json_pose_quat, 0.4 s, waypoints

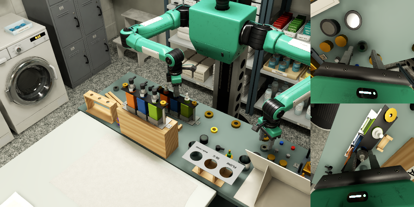R 532 32 151, 0 1 -100, 72 70 1, 35. L 498 521 48, 1 0 -100, -50 -87 0, 52. Base. Camera 1535 810 1162, -56 -52 -65, -64 77 -7
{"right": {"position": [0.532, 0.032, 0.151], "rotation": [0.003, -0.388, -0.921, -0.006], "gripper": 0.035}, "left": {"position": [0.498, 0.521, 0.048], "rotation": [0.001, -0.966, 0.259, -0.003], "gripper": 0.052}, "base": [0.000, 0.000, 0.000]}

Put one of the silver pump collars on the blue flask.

{"right": {"position": [0.532, 0.032, 0.150], "rotation": [0.003, -0.737, -0.676, -0.004], "gripper": 0.029}}
